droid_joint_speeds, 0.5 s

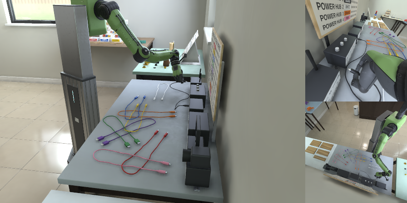R joints 10 35 74 -101 149, 389 -543 81, 26 -29 -92, -88 -46 -10, 1, tips 18 35 105, 19 56 107, 6 45 62, -10 43 55. Torso joints 831. Base. Camera -1001 -1427 663, 70 59 -41, 64 -77 0

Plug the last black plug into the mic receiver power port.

[0.01, -0.05, -0.01, 0.01, -0.10, 1.00, 0.000, 0.000, 0.000, 0.000, 0.000, 0.000, 0.000, 0.000, 0.000, 0.000, 0.000, 0.000, 0.000, -0.001, 0.000, 0.002]
